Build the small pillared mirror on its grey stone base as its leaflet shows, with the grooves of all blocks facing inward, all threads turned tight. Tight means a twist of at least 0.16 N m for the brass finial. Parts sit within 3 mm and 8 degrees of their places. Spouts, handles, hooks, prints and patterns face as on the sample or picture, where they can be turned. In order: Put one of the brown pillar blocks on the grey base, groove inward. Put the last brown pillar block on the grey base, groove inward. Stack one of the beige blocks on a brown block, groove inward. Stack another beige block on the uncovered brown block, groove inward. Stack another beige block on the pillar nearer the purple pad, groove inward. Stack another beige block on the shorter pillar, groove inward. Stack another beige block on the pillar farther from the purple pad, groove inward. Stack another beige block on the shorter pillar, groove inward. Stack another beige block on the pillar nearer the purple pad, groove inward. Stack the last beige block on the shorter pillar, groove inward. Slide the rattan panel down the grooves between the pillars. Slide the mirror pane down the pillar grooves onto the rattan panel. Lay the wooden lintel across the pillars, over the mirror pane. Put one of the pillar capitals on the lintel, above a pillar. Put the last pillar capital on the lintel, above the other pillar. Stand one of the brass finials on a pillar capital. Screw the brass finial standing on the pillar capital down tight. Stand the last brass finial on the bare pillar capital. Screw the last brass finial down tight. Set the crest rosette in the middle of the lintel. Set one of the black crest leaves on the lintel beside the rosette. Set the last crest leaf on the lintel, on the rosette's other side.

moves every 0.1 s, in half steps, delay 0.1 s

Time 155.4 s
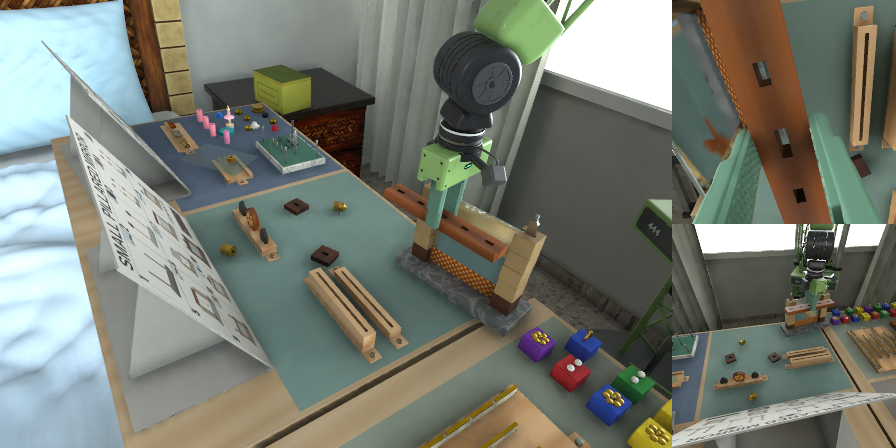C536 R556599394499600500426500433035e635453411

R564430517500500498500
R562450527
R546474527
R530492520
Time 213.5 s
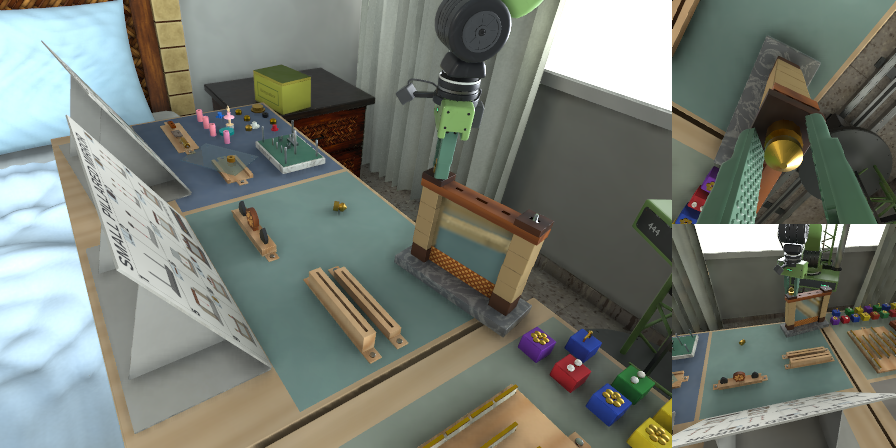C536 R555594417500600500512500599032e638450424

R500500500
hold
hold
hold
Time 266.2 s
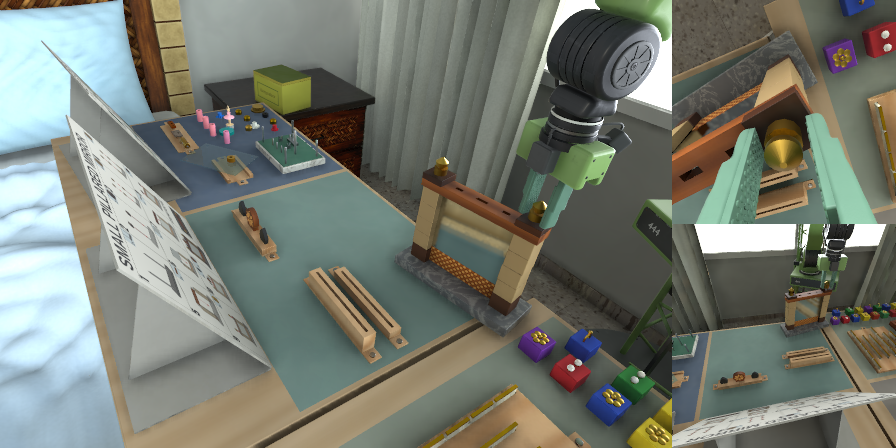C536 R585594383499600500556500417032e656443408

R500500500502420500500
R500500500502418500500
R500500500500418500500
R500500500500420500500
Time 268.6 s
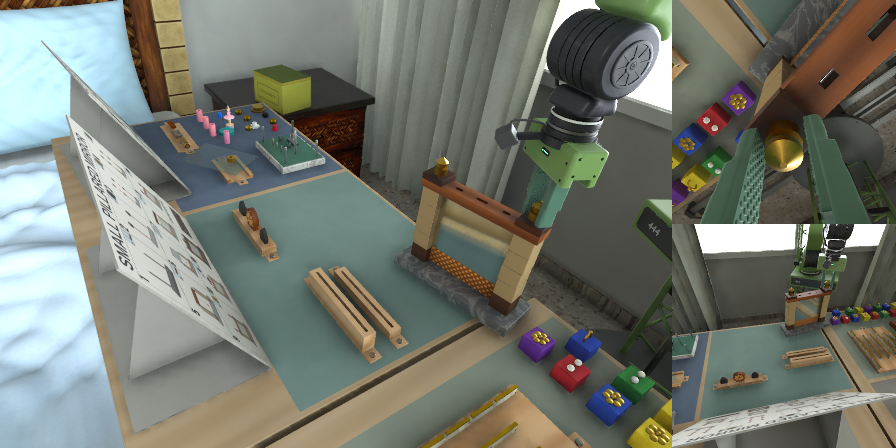C536 R586594383499600500487500599023e656442408

hold
R500500500500510500500
R500502500500524500496
R500502500500542500500
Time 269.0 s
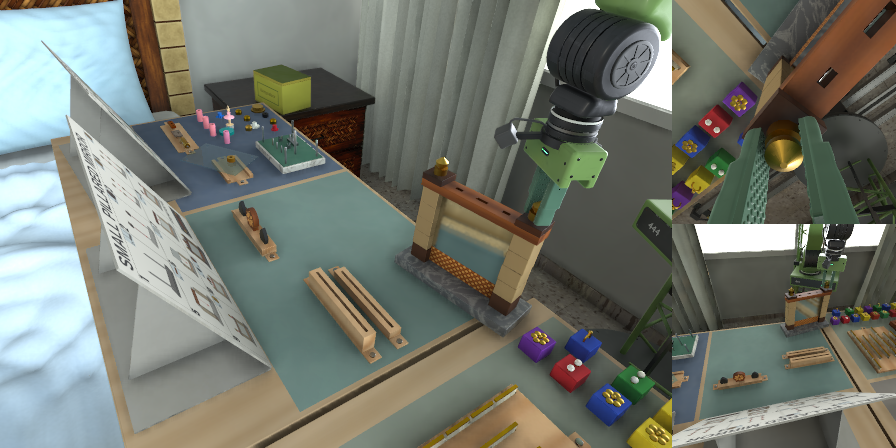C536 R586594383499600500495500600022e656442408

R500502500500564500500
R500502500500578500500
R500502500500582500500
R500502500500582500500
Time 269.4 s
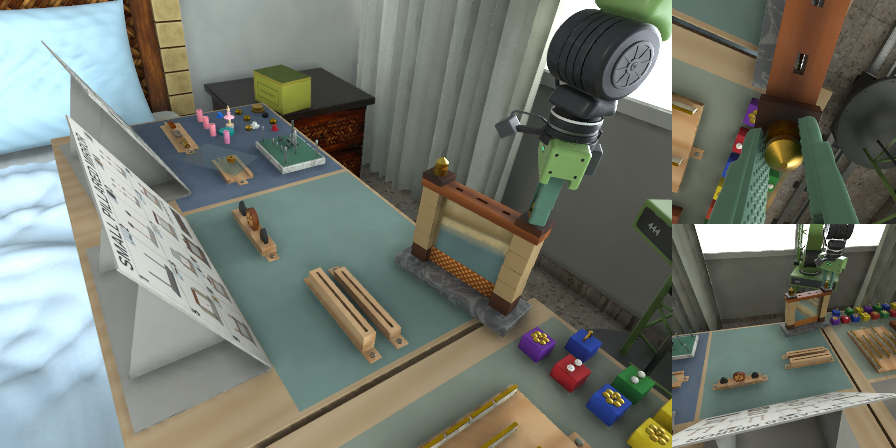C536 R586594383499600500548500588022e656442408

R500502500500582500500
R500502500500582500500
R500502500500582500500
R500502500498582500500
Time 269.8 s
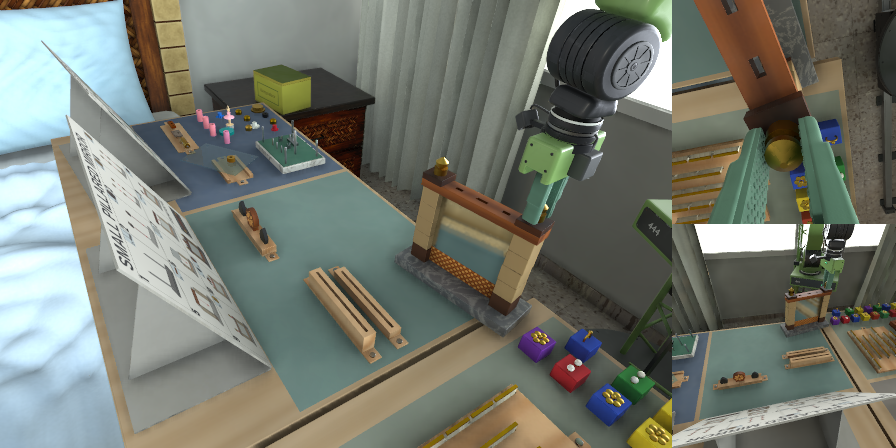C536 R586594383500600501590500544022e656443408

R500502500498582500500
R500502500500582500500
R500502500500580500500
R500502500500580500500
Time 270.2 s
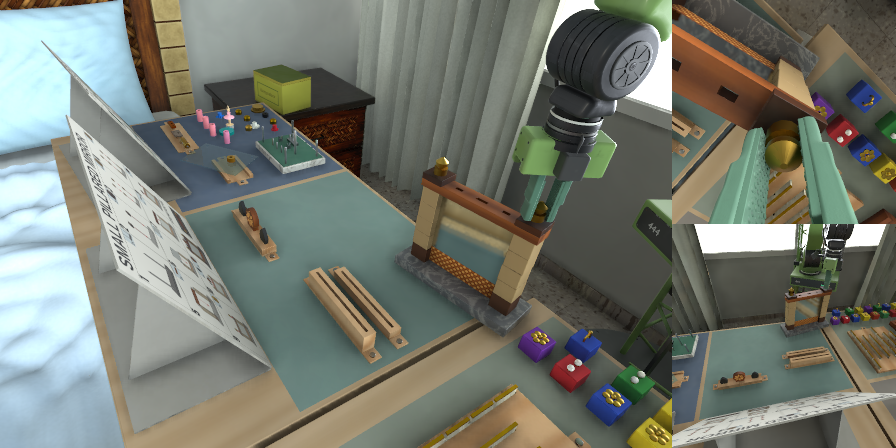C536 R586594384500600500600500491022e656443408

R500502500500582500500
R500502500500582500500
R500500500500580500500
R498500500500580500500
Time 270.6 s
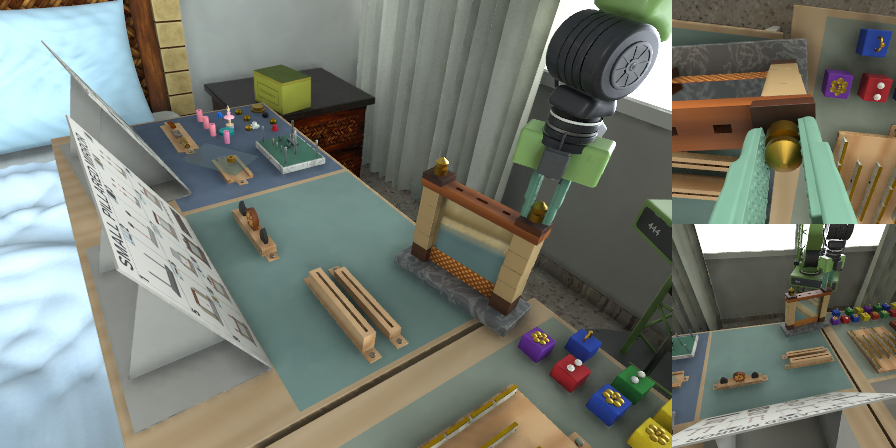C536 R586594384500600500570500429022e656443408

R498500500500582500500
R498500500500582502500
R498500500500580502500
R500500500500580500500
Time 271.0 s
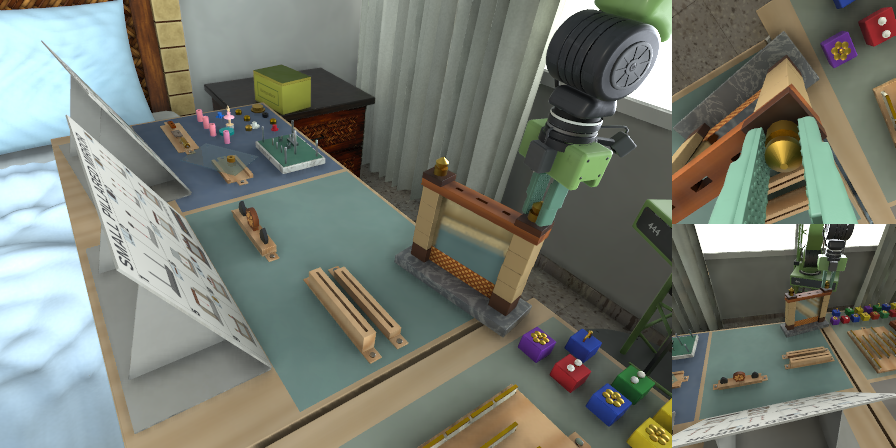C536 R586594383500600500516500401022e656443408

R500500500500582500500
R498500500500582500500
R498500500500580502500
R500500500500580502500
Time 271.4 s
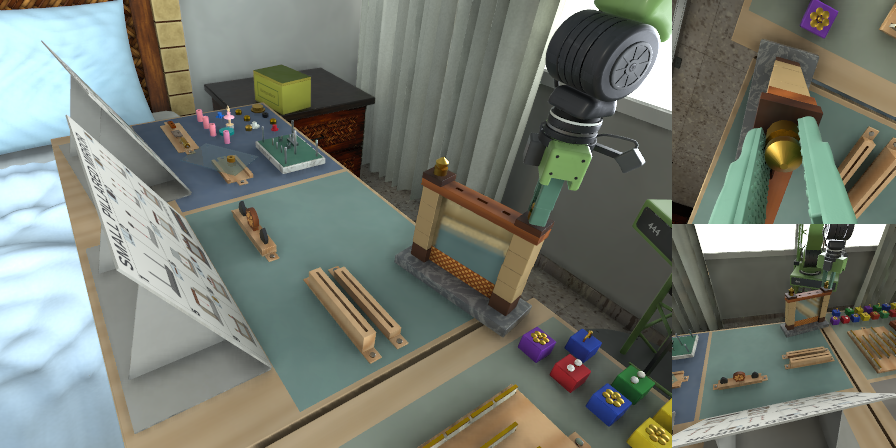C536 R586594383500600501462500407022e656443408

R500500500500582500500
R500500500498582500500
R500500500498580500500
R500500500500580500500
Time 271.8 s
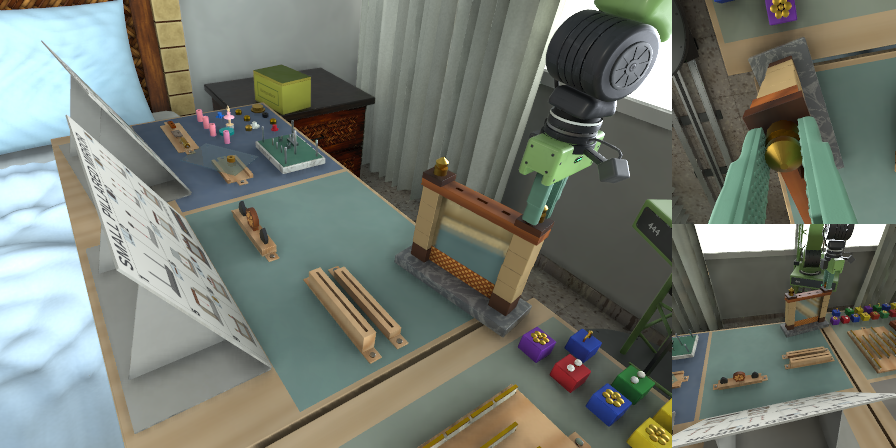C536 R586594383500600500412500453022e656443408

R500500500500582502500
R500500500500582502500
R500500500500580500500
R500500500500580500500
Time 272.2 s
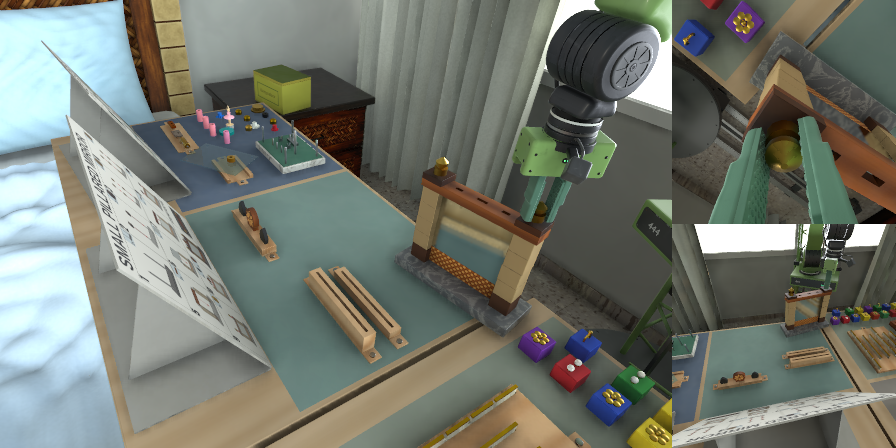C536 R585594383500600500401500513022e656443408

R500500500500582500500
R500500500500582500500
R500500500500580500500
R500500500500570502500
